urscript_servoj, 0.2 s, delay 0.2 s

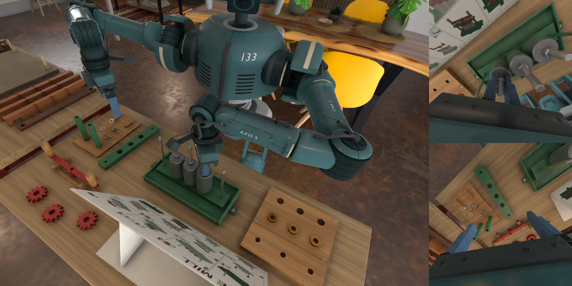R joints 142 78 -123 131 -70 97 -96, 309 -308 1027, 0 0 -100, 54 84 0, 110. L joints 89 24 -86 115 90 -94 36, 359 37 942, 0 0 -100, -82 -58 0, 16. Torso joints 358. Base. Camera 740 201 1475, -66 -24 -72, -38 92 5
servoj([2.4754, 1.3566, -2.1424, 2.2848, -1.2287, 1.6971, -1.6694]) # right
rq_move(0) # right
servoj([1.5487, 0.4162, -1.4925, 1.9998, 1.5771, -1.6419, 0.6262]) # left
rq_move(218) # left
set_torso([0.358])
set_base([0.000, 0.000, 0.0000])

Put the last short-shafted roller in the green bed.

servoj([2.4758, 1.3579, -2.1423, 2.2863, -1.2291, 1.6975, -1.6688]) # right
servoj([1.5450, 0.4167, -1.4934, 2.0015, 1.5737, -1.6408, 0.6263]) # left
rq_move(255) # left
